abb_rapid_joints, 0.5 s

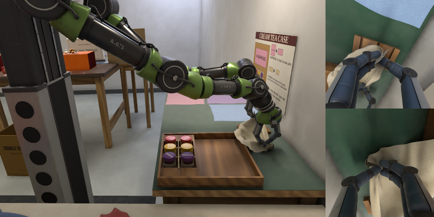R joints -23 48 33 -23 -46 -144, 739 21 22, 0 -1 -100, -100 4 0, 0, tips 0 -6 142, 12 7 144, -12 7 144. L joints -4 37 60 -13 -59 -159, 750 191 66, 0 0 -100, 97 23 0, 0, tips 0 4 141, 12 -6 144, -12 -7 145. Torso joints 670. Base. Camera 390 -791 487, -7 93 -35, 100 5 -5
T_ROB_R: MoveAbsJ [-22.8,47.6,33.2,-22.6,-45.9,-144.3], vmax, fine, tool0;
T_ROB_R: g_MoveTo 0.0;
T_ROB_R: Set_thumb [0.0,-5.7,141.5];
T_ROB_R: Set_index [11.5,7.3,143.6];
T_ROB_R: Set_middle [-11.5,6.6,144.3];
T_ROB_L: MoveAbsJ [-4.5,37.0,60.1,-13.1,-59.1,-159.4], vmax, fine, tool0;
T_ROB_L: g_MoveTo 0.0;
T_ROB_L: Set_thumb [0.0,4.2,141.2];
T_ROB_L: Set_index [11.5,-6.4,144.3];
T_ROB_L: Set_middle [-11.5,-6.6,144.5];
Set_torso [669.5];
Set_base [0.0,0.0,0.0];

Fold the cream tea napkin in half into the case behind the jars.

T_ROB_R: MoveAbsJ [-22.7,45.0,43.9,-20.1,-53.3,-148.2], vmax, fine, tool0;
T_ROB_R: Set_thumb [0.0,6.8,135.0];
T_ROB_R: Set_index [11.5,-2.4,139.3];
T_ROB_R: Set_middle [-11.5,-4.8,139.2];
T_ROB_L: Set_thumb [0.0,-8.5,134.3];
T_ROB_L: Set_index [11.5,4.4,139.1];
T_ROB_L: Set_middle [-11.5,4.9,139.3];
Set_base [0.0,-0.1,0.0];
